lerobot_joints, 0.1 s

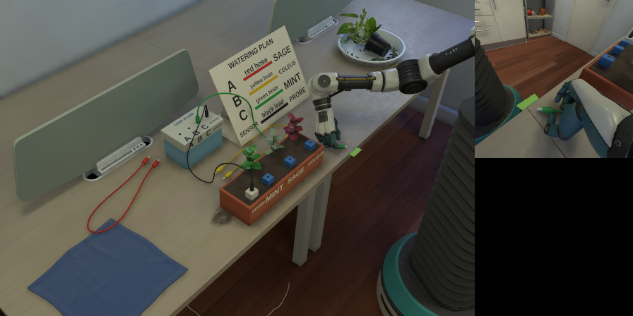R joints 30 29 60 68 -100 -58, 434 -330 19, -39 23 -89, 53 85 -1, 15, tips 17 26 107, 17 68 108, 7 44 74, -10 40 66, -21 39 59. Torso joints 353. Base. Camera 1204 969 1296, -21 -71 -68, -96 29 0
{"j1.pos": 30.3, "j2.pos": 28.6, "j3.pos": 59.8, "j4.pos": 68.4, "j5.pos": -100.3, "j6.pos": -58.4, "grip.pos": 16, "thumb_x.pos": 17.2, "thumb_y.pos": 25.7, "thumb_z.pos": 106.6, "index_x.pos": 17.2, "index_y.pos": 68.1, "index_z.pos": 107.8, "middle_x.pos": 6.6, "middle_y.pos": 43.7, "middle_z.pos": 74.4, "ring_x.pos": -9.8, "ring_y.pos": 40.2, "ring_z.pos": 66.0, "little_x.pos": -21.5, "little_y.pos": 38.8, "little_z.pos": 59.4, "t1.pos": 352.9, "forward.pos": 0.0, "left.pos": 0.0, "turn_left.pos": 0.0}

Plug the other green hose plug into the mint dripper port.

{"j1.pos": 27.7, "j2.pos": 28.2, "j3.pos": 60.8, "j4.pos": 69.3, "j5.pos": -98.4, "j6.pos": -58.6, "grip.pos": 16, "thumb_x.pos": 17.1, "thumb_y.pos": 25.8, "thumb_z.pos": 106.6, "index_x.pos": 17.6, "index_y.pos": 68.9, "index_z.pos": 107.9, "middle_x.pos": 6.6, "middle_y.pos": 43.7, "middle_z.pos": 74.5, "ring_x.pos": -9.9, "ring_y.pos": 40.5, "ring_z.pos": 65.7, "little_x.pos": -21.3, "little_y.pos": 38.8, "little_z.pos": 59.4, "t1.pos": 352.9, "forward.pos": -0.1, "left.pos": -0.1, "turn_left.pos": 0.0}
